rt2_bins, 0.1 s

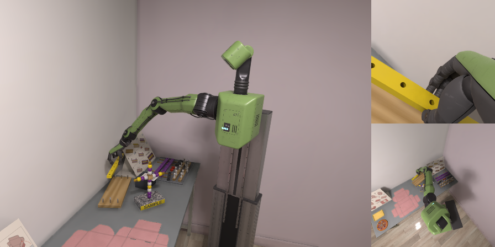R 146 -752 221, -3 5 -100, 58 -82 -6, 24, tips 14 27 124, 23 66 125, 6 66 125, -10 43 56. Base. Camera 1067 345 895, -82 -51 -26, -54 84 6

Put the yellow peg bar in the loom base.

0 128 129 119 128 128 128 231 128 128 128 128 128 128 128 128 128 128 128 128 128 128 128
